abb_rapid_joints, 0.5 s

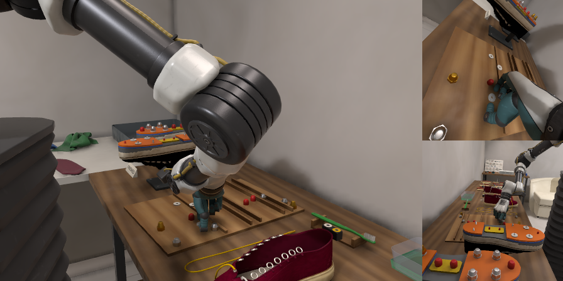R joints -41 49 107 21 -26 28, 267 -424 4, 0 0 -100, 100 2 0, 17, tips 17 24 107, 17 70 107, 6 43 74, -10 40 66, -21 39 59. Torso joints 419. Base. Camera -530 -368 418, 97 -10 -24, -10 -99 -1
MoveAbsJ [-41.4,49.1,107.4,21.0,-25.9,28.5], vmax, fine, tool0;
g_MoveTo 16.9;
Set_thumb [17.2,24.4,106.6];
Set_index [17.1,69.5,107.2];
Set_middle [6.0,43.1,73.7];
Set_ring [-9.5,40.0,65.6];
Set_little [-21.5,39.2,59.2];
Set_torso [419.4];
Set_base [0.0,0.0,0.0];

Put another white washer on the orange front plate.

MoveAbsJ [-41.3,49.0,107.3,21.1,-25.9,28.3], vmax, fine, tool0;
g_MoveTo 7.9;
Set_thumb [17.1,29.3,106.6];
Set_index [17.4,61.0,107.6];
Set_middle [5.9,43.2,73.7];
Set_ring [-9.6,40.4,65.8];
Set_little [-21.3,39.2,59.2];
Set_base [-0.1,-0.1,0.0];
